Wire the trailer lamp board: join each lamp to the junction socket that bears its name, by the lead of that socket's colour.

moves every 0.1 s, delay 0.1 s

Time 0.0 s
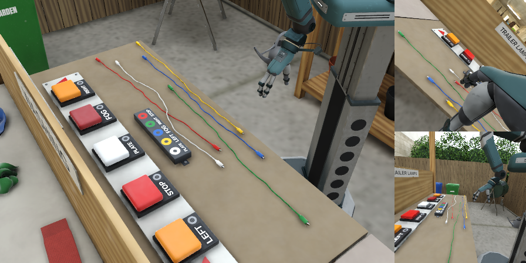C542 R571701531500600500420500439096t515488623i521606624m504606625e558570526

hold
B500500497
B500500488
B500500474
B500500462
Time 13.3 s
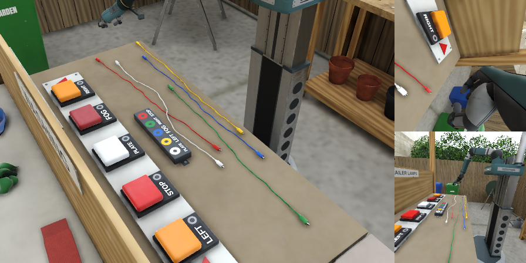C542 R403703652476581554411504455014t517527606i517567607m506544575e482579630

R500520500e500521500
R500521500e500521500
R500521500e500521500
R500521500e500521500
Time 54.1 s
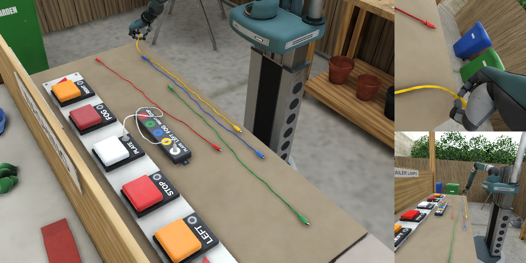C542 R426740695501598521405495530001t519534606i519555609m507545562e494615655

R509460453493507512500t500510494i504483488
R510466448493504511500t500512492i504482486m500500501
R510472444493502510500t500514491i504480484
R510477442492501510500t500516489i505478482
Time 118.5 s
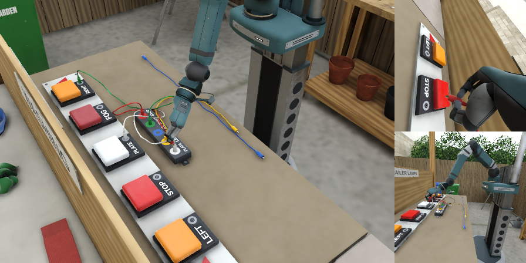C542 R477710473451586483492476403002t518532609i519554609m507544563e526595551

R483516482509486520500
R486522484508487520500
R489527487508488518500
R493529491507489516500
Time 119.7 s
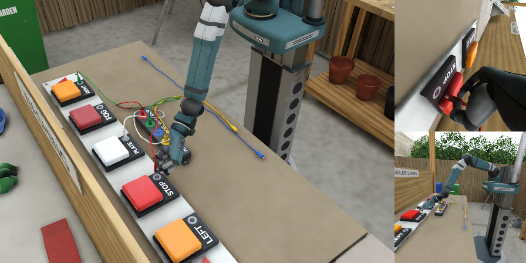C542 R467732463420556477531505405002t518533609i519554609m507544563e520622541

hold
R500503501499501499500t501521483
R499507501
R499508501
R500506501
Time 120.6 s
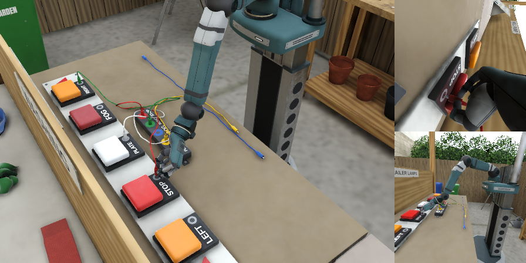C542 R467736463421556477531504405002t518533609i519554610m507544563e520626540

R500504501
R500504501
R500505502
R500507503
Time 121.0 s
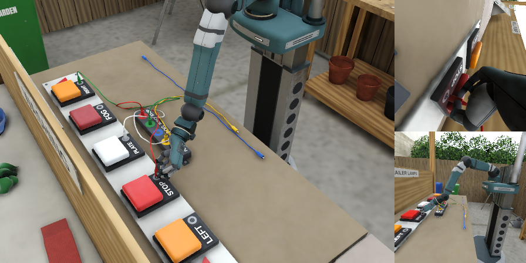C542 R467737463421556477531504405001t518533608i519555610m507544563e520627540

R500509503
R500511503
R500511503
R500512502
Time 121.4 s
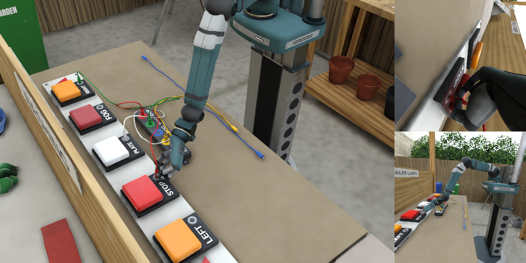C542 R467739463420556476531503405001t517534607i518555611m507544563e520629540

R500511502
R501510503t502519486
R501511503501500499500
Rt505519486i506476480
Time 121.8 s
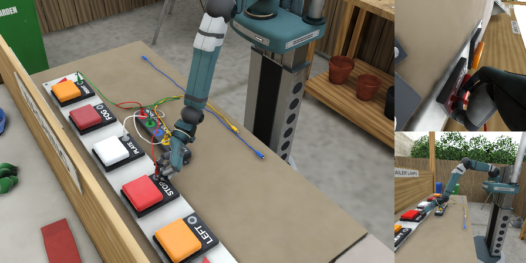C542 R466740463420556476530503405000t515535607i518556611m507544563e519630540

hold
hold
R501504501
R501499500
R501498500
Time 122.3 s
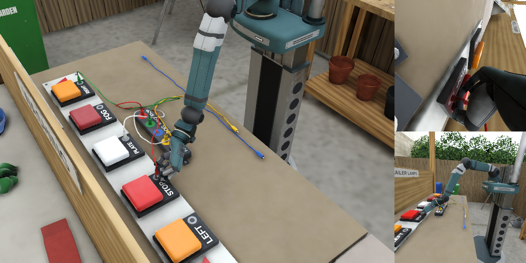C542 R467740463421556477530503405000t515535607i518556611m507544563e519630540

R501499500
R501502501
R501506501
hold
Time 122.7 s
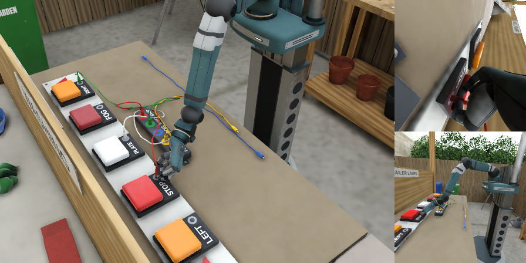C542 R467740463421556477530503405001t516534607i518555611m507544563e519630540

R501506501
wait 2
R501505501t502511494i503486491
R501504501t501500500i500499500
R501503501t500498500i500502500
R500503502t500495500i499504500
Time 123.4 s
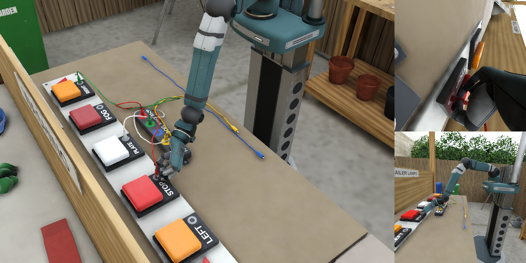C542 R467740463421556477530503405001t515534607i518555611m507544563e520630540

R499501501t500491499i499513498m500499503
R500499501t501489500i499513497m500500506
R507493502500499500500t501496499i499508497m500499507
R515487504500498500500t502500500m500500506
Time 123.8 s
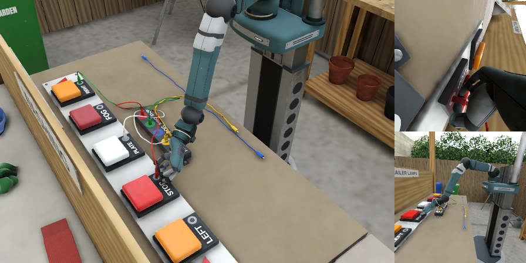C542 R467741464421557477530504405014t515525607i517566609m507544566e520630540

R524480507500497500500m500500505
R531475510500496500500
R539468512500495500500t500501500i500499500m500500502
R544463515500495499500
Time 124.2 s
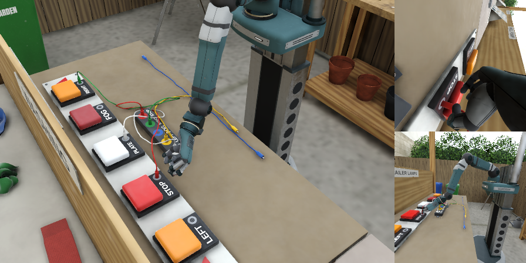C542 R477733466422556474534504406016t517525607i517568608m507544573e524619540

R538460522500496498500
R526461530501499498500
R509471543501503498500
R493483555501507498500m499500501
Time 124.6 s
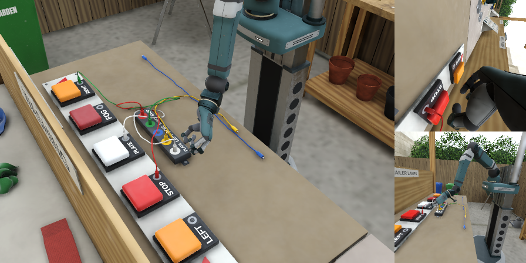C542 R492717476424558470539503408015t517526607i517568608m507544574e531599545

R484492561501509498500
R481496562501511498500
R479498562500512498500
R478498563500513499500
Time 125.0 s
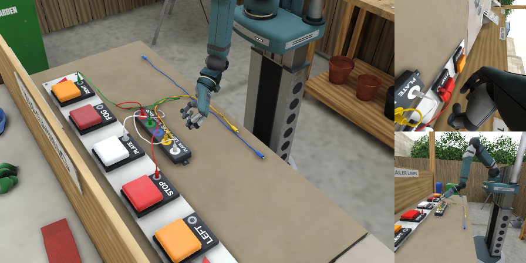C542 R488712500423561479528503404014t517526607i517568608m506543574e528589554

R477499563501513499500
R476499562501514499500
R475499562500515499500
R475500562500516499500
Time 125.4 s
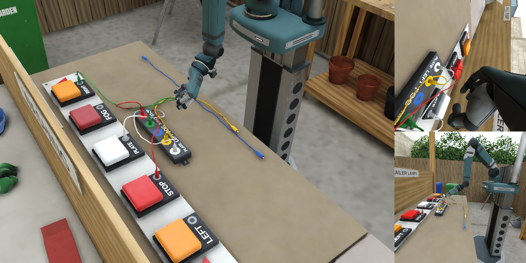C542 R480711526422562494510503401014t517526607i517568608m506543574e520586563

R475500562500516499500
R475500562500517499500
R472500561500518498500
R470500561500518499500
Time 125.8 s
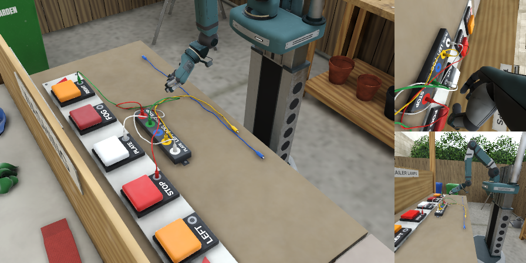C542 R470711552424564512487503401014t517526607i517568608m506543574e511585574

R472500562500518499500
R475501563500518499500
R477502564500518499500
R479503564500518499500
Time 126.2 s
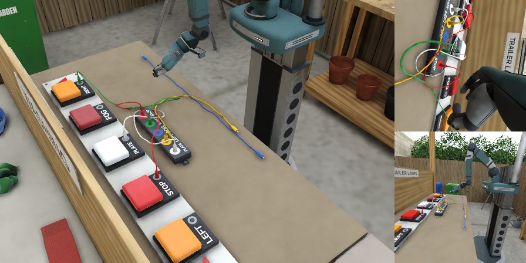C542 R459711578431565531462503408014t517526607i517568608m506543574e503584589

R479503565500518498500
R478504565500518499500
R479506565499518499500
R480508565499517499500
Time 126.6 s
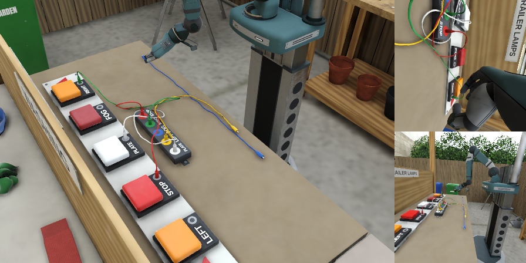C542 R451712604442567547439503420014t517526607i517568608m506543574e499585604

R482509565500516499500
R483511565499516499500
R484513565499516499500
R486517564499515499500
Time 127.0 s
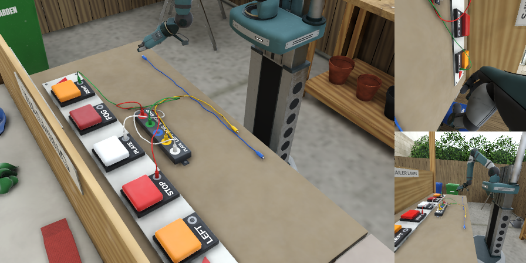C542 R443716631456569558422503437014t517526607i517568608m506543574e496588619

R487524562499514499500
R488531557499512499500
R491535545499509499500
R494536532499507499500
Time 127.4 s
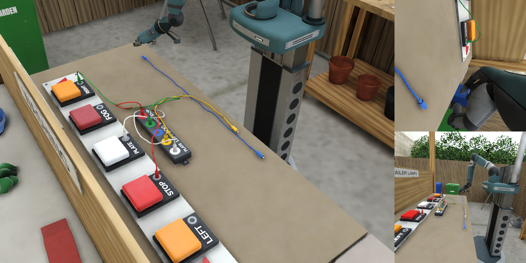C542 R438726656469571564411503454014t517526607i517568608m506543574e492598634

R496533519499504500500
R498527510499502500500
R499519504
R500512501
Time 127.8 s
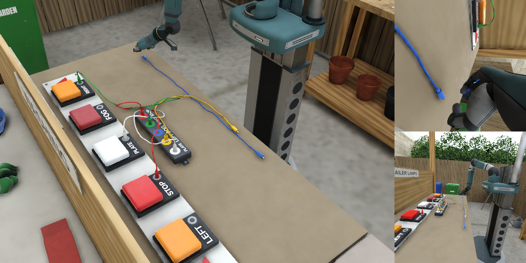C542 R436740665475572565408504460014t517526607i517568608m506543574e488611640

R500506500500500500500
hold
hold
R501506499
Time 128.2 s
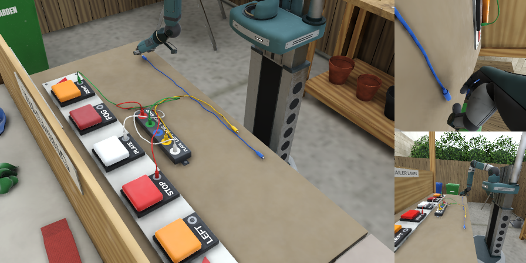C542 R436743665475572565408504460014t517526607i517568608m506543574e487614641

R501513498
R501515498
R500513499
R500510500
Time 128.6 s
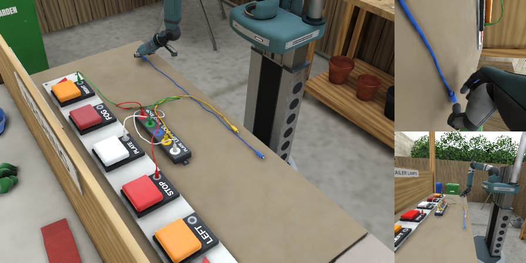C542 R436747665475572565408504460014t517526607i517568608m506543574e486618641

R500507500
R500504499
hold
hold
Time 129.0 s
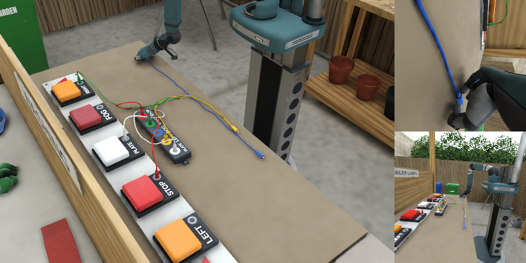C542 R436751665475572565408504460014t517526607i517568608m506543574e485622641

hold
R500500501495504498500t501505500i501495500
R500500501490507496500
R500500500489508496500i501495500
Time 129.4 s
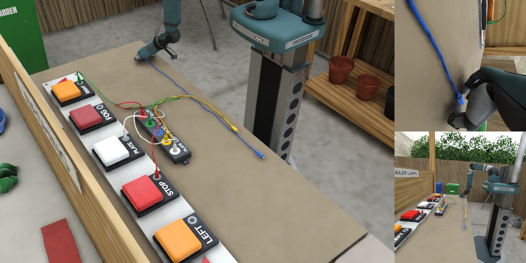C542 R436751665478576562407503463011t517528607i518566608m506543574e485621641

R500500500489509497500i500495500
R500500501488510497500t500501500i500495500
R500500501488510497500t500502499i500495500
R500500501488511497500t500503500i501495500
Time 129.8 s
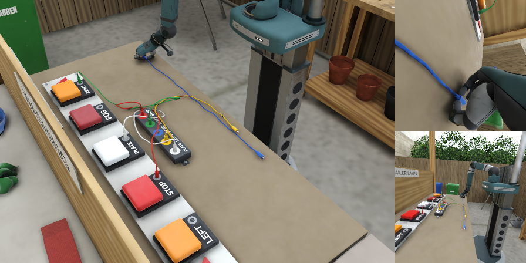C542 R437751664490586550403503476005t518531607i518560608m506543574e486617642

R500501500488512498500t500504500i501495500
R500501501488513499500t500502498i500497498
R500501501489513499500t501511493i502490493m501500497
R500501500493508499500t502518489i503483488
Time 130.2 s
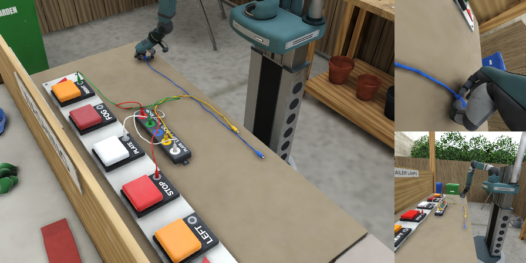C542 R437752664501594535400503494002t518533606i518558608m506543574e487615642

Rt502515492i503486491m500500497
Rt501512495i502487493m500500497
Rt501514493i502485491m500500497
R500499500t501510495i502488493m500500497
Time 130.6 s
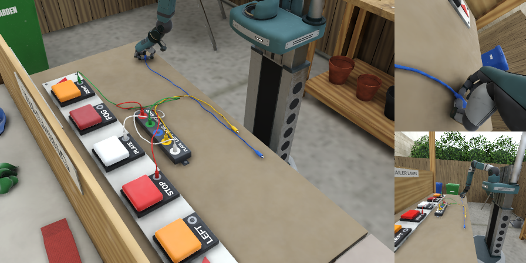C542 R437752664503595531400503498001t518535606i520557608m506543570e487615643

R500492500499502502500t501512494i501487492m500500497
R500482500497505504500t502511495i502488493m500500497
R499470497495508506500t501508497i501490495m500500497
R497460493493510508500m500500497
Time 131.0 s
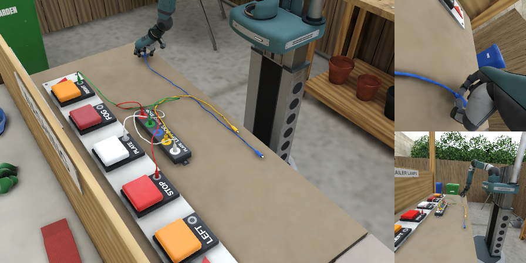C542 R437746663500596528400500503000t518535605i518557608m506544566e488612642

R493453485491511511500t501508496
R489450477489511512500t501509495i502489493m500501498
R486453468488509512500t501512494i502487492
R482459461488506512500t502514493i503486490m500501499
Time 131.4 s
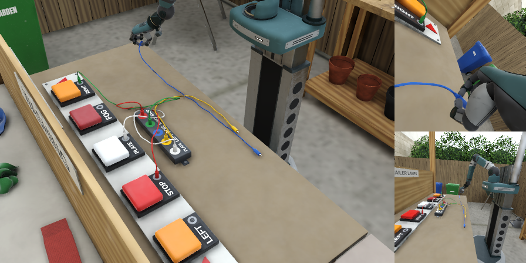C542 R433726655488598514403485520001t518535606i519557608m506544563e494597637

R479466457487505512500t502516491i504484488
R478472453486504511500t502518490i504482487
R477479450485503511500t502520488i504481485
R476485448483503512500
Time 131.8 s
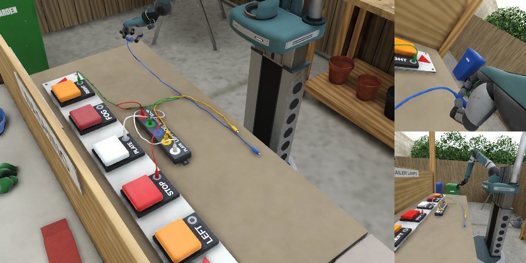C542 R424712636472596496408475531000t518535606i518557608m506545563e498588627

R475491447482503511500t502519488
R475496446481503511500i504480485
R474499446480502510500
R474501445479502509500
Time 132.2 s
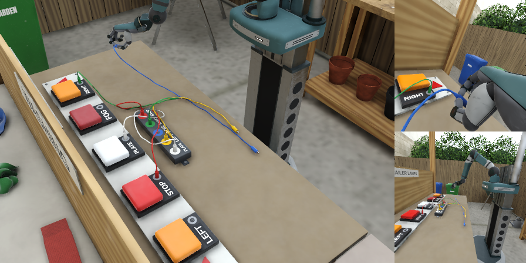C542 R413708613457586473415470543000t518536605i519557608m506545563e494590617

R475503445478502509500
R475504446478501508500
R475504446477501507500
R475506448476501507500
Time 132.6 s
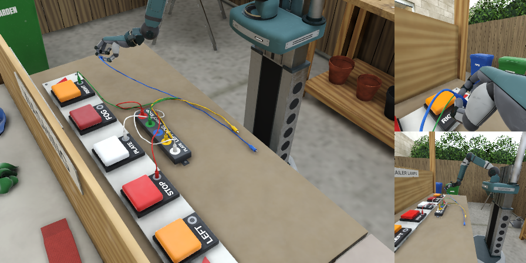C542 R401709588447568449419477553000t518536605i519557608m506545563e488600607

R478515454476501506500
R481525461476501505500
R487532473478502504500
R493535485482502503500
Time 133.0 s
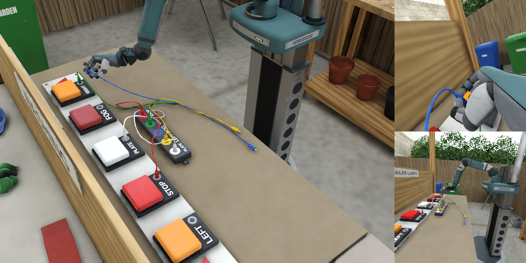C542 R392716569442542430421491561000t518536605i519557608m506545563e483616597

R497532494486502503500
R499527498489502502500
R499520500493501501500
R500512501496501500500
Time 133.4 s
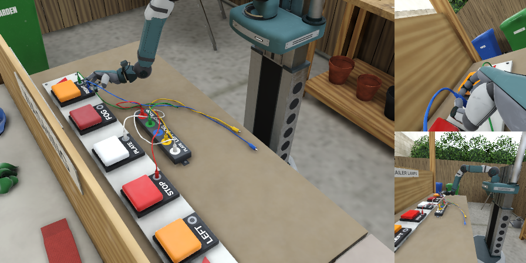C542 R391728565438525425423501564000t518536605i519557608m506545563e480635594

R500505501
R500502501499500500500
hold
hold
